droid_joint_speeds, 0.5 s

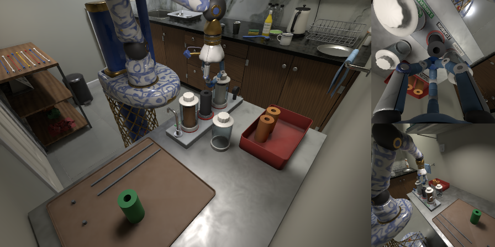R joints 52 32 83 116 -36 64 -59, 427 84 217, 0 0 -100, -27 96 0, 10, tips 0 -13 146, 11 6 146, -12 7 146. Torso joints 578. Base. Camera 818 -453 582, -53 52 -67, 73 69 -4

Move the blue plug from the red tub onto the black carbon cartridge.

[0.05, 0.10, 0.06, 0.16, -0.15, -0.07, -0.32, 1.00, 0.000, 0.000, 0.000, 0.000, 0.000, 0.000, 0.000, 0.000, 0.000, 0.000, 0.000, 0.000, 0.000]
